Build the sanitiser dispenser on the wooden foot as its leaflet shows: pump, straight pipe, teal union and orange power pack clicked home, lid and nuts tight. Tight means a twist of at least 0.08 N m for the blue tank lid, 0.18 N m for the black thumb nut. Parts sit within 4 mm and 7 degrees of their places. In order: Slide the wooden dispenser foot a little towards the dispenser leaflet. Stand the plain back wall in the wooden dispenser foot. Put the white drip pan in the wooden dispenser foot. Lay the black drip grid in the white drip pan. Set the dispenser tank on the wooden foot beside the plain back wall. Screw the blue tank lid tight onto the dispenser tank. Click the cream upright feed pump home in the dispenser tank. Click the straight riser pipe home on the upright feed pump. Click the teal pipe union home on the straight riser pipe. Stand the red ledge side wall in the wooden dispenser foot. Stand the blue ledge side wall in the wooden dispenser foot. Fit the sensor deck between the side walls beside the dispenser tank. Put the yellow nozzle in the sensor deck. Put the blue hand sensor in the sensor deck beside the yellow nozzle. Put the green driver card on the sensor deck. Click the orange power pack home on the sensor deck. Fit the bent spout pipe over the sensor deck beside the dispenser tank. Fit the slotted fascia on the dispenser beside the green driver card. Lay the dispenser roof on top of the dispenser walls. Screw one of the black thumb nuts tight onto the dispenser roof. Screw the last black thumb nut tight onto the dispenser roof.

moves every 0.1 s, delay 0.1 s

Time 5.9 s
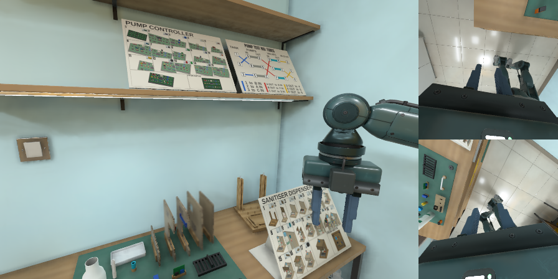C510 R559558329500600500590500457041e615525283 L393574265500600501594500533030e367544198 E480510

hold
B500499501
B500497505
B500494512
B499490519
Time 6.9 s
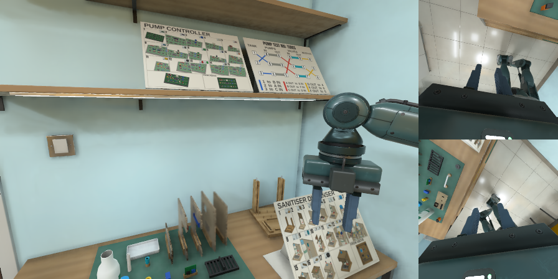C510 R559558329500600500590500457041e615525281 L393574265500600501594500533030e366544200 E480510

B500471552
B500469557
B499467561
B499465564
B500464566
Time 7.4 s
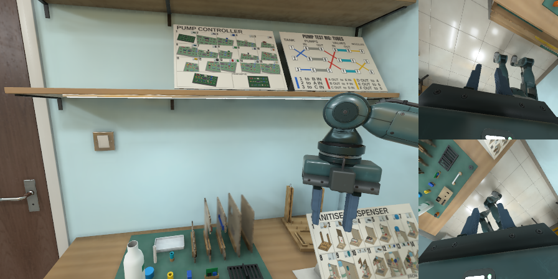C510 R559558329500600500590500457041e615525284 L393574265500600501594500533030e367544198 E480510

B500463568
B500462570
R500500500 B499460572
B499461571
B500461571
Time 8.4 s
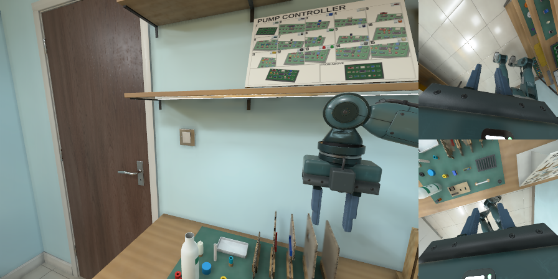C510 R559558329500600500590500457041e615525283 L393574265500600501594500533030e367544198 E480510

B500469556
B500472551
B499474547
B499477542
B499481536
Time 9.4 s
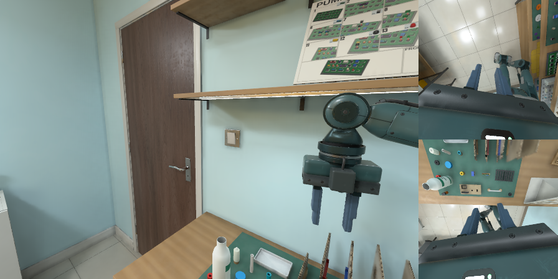C510 R559558329500600500590500457041e615525283 L393574265500600501594500533030e367544198 E480510

hold
hold
hold
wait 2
E492508
E473531
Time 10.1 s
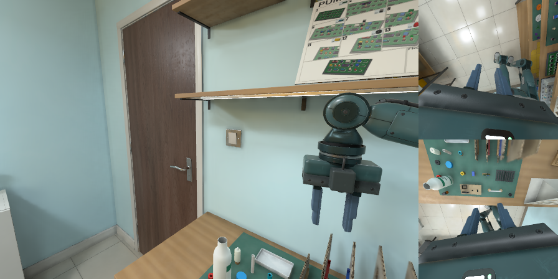C511 R558558329500600500591500458041e615524284 L393574264500600501594500533030e368544197 E480510

E450560
E434580
E434580
E452558
hold
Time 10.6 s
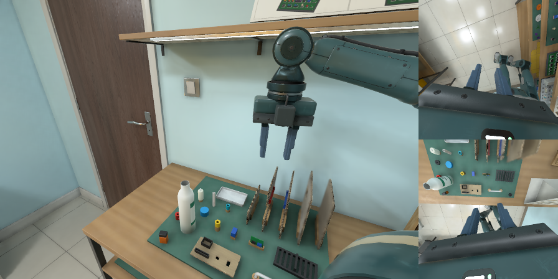C529 R529550342500600500599500484041e595517313 L387566234499600500582500558030e381536163 E464529

hold
hold
hold
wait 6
R500501501
R500502503501501500500
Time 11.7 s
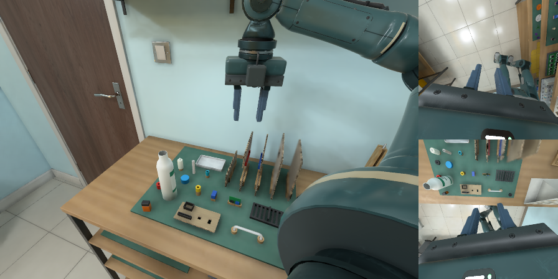C533 R522549344500600500600500490041e590515319 L387565228499600500578500563030e385534156 E461533

R501503506502501500500e500497498
R501504508502502500500e501495496
R502505509503502499500e501494496
R503506512504503499500e501494496
R504507515505503499500e501494495
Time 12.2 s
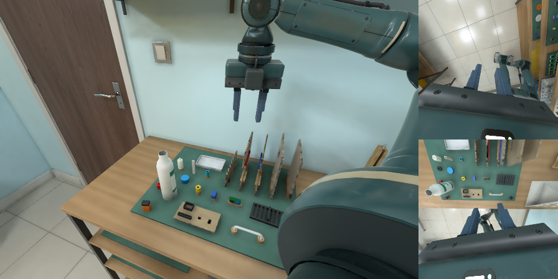C533 R523551349501600505599500486041e590513318 L387565228499600501578500563030e385535156 E461533

R506508517506503499500e502494494
R509508519507504499500e503493492
R512508521507505499500e503491491
R515509523507505499500e504491490
R519509525509505498500e504491488
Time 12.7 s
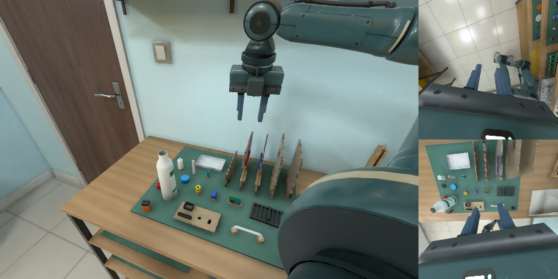C533 R529556361504598518597500478041e591509313 L387565228499600501578500563030e385535156 E461533

R523508525509504498500e505491487
R528508526509505497500e506491485
R533508526510505497500e507492484
R537508525510505497500e508493482
R542506523510505497500e508493481
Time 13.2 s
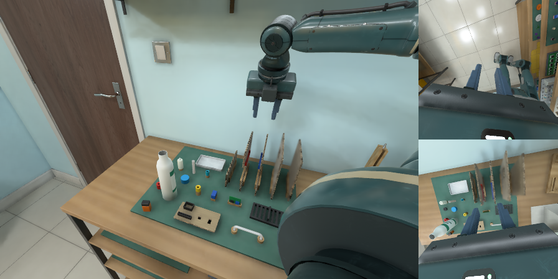C533 R547560375511593535595500469041e595505305 L387565227499600500578500563030e385534156 E461533

R547506520510505496500e509494480
R550507517509505496500e509495479
R554508514509505495500e509496478
R558508510508505495500e510498477
R558509505507505496500
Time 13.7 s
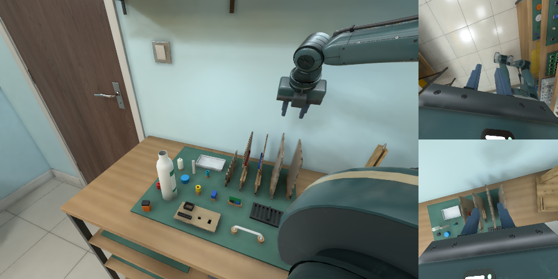C533 R572564382521586547592499461041e600503294 L387565227499600500578500563030e385534156 E461533

R559511500507505496500
R558513496506504496500
R555514491505504497500e510505476
R555517487504504497500e511507476
R550519483503503498500e510508477
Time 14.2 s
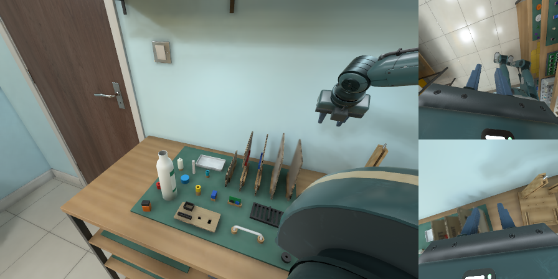C533 R603571379530579553589498454041e605505281 L387565228499600500578500563030e385534156 E461533

R547522480502502498500e509508477
R541523478501502499500e508509479
R538524476501502499500e507510480
R533524476e506510481
R527525476500501500500e506511482
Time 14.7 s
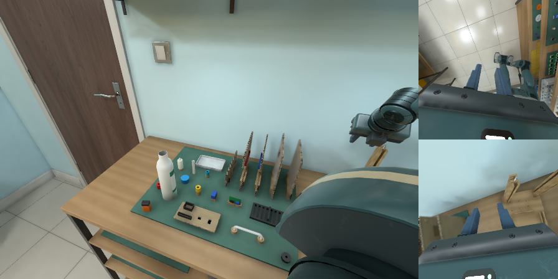C533 R627585365533577555587498451041e610510269 L387565227499600500578500563030e385535156 E461533

R522524477e505510485
R518523478500501501500e504509486
R515521479e503508488
R511519482499500501500e503508490
R507516486499500502500e502507492
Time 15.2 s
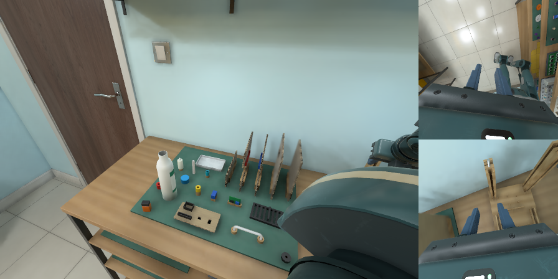C533 R635597354532578554587499450041e612515261 L387565228499600501578500563030e385535156 E461533

R506513488
R504509491
R502505495
R501503498
hold
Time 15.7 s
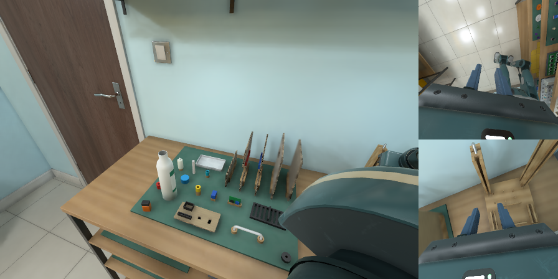C533 R636600351531578554587500450041e612517259 L387564228499600500578500563030e385534156 E461533

hold
R503500506500500500504
R507501513
R511505521499500500500e504507522
R515509527
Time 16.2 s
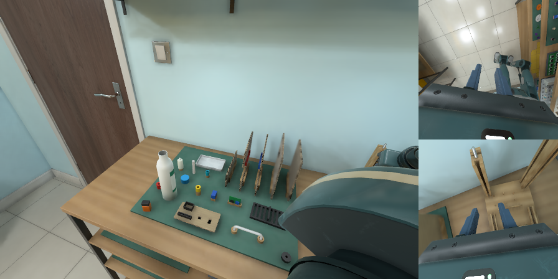C533 R640602358531579553587500450045e613518265 L387565228499600501578500563030e385535156 E461533

R516512530
R516514527
R511514519
R506512510
R503509504
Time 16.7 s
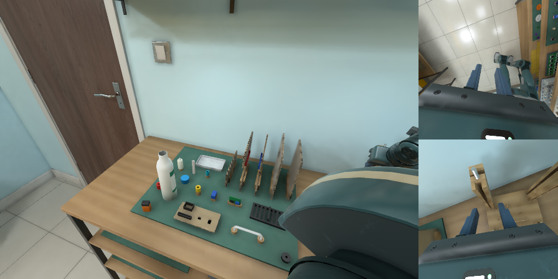C533 R646609368531579553587500450045e614524278 L387565227499600500578500563030e385535156 E461533

R501506501
R500503500
R500501501
hold
hold
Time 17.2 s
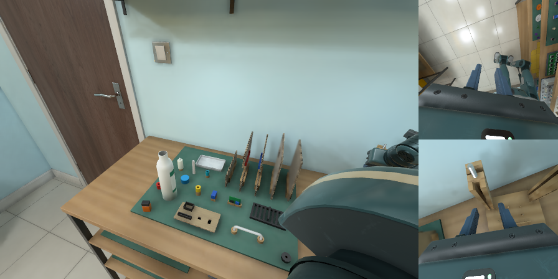C533 R646610369531579553586500450045e614525279 L387565228499600500578500563030e385535156 E461533

hold
R502507505500500501494
R505515510
R507520514
R508520514
R508519513e498516517
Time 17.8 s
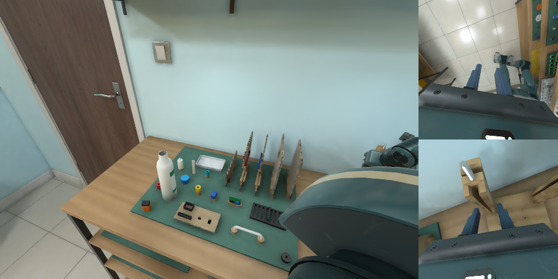C533 R648617373530579553587501450039e614530287 L387565228499600500578500563030e385535156 E461533

R507516511e498515514
R504510507e498508508
Re499503504
R500500500501501500500
R500499500501500500462
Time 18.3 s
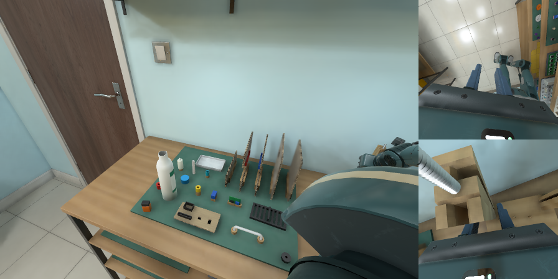C533 R651622377530579553586501450039e613534291 L387565227499600500578500563030e385534156 E461533

R500499500500500500500
hold
hold
hold
hold
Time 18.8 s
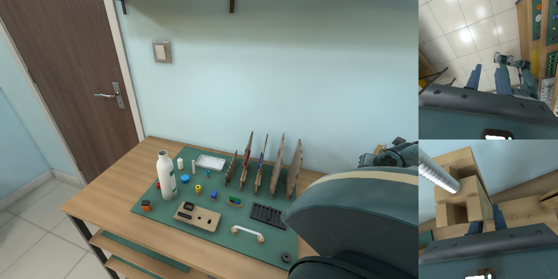C533 R651622377531579553586501449022e613534291 L387564228499600500578500563030e385534156 E461533

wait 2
R499500499500499500500
R497500497500498500500
R496500496500497500500
R495500495500497500500
R495500494500497500500
R496500493500497500500
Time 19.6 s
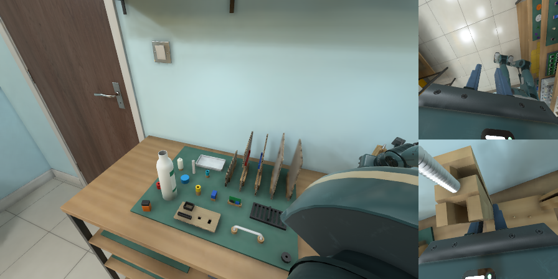C533 R649622376529579555588501453022e614533289 L387564227499600500578500563030e385534156 E461533

R496500493500497500500
R496500493500497501500
R496500493499497501500
R496500493499497501500
R495500494499498501500
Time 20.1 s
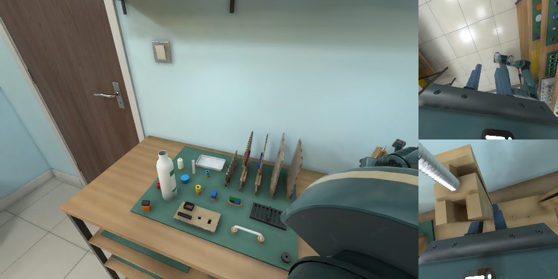C533 R647622373526578557591501458022e614532286 L387564227499600500578500563030e385534156 E461533

R495500494499498501500
R494500494499497501500
R494500494499497501500
R494500494500498501500
R495500495500498500500
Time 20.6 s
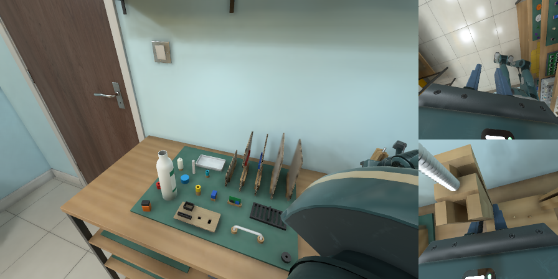C533 R645622371522578558593501463022e615531284 L387564227499600500578500563030e385534156 E461533

hold
hold
hold
R500500499499500501519
Re501502496
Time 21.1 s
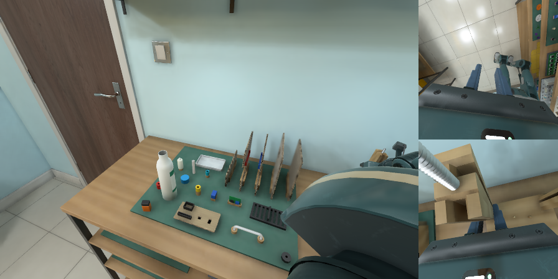C533 R644622370521579558593501464027e615531283 L387564228499600500578500563030e385534156 E461533

R500500499500500500500
R500500500
hold
hold
R497491493
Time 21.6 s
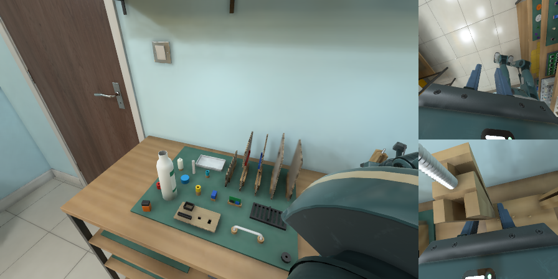C533 R644622370521579558593501464041e615531283 L387565228499600500578500563030e385534156 E461533

R494480485
R492469477e500479469
R487464476
R474467486
R461475500501500500480e497489485
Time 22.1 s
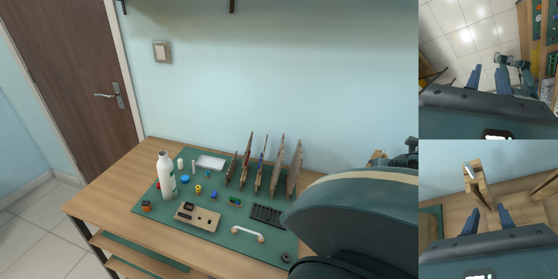C533 R637607361522578558593501464041e614520269 L387565228499600501578500563030e385534156 E461533

R454481510e501502489
R453482513501500500500
R452481513501500500500
R453482513502500500500
R453483513e502507511
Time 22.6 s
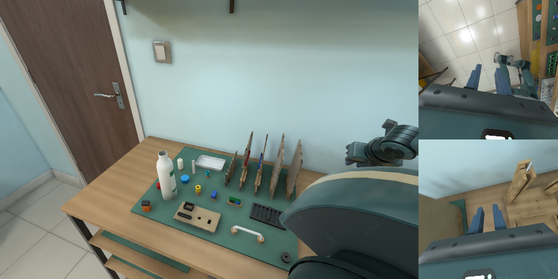C533 R612596366523577560593501464021e614521268 L387565228499600500578500563030e385534156 E461533

R452482513501500500500e502508516
R452482513501500499500e501508521
R453484513501500499500
R454489513502500500500
R459496511
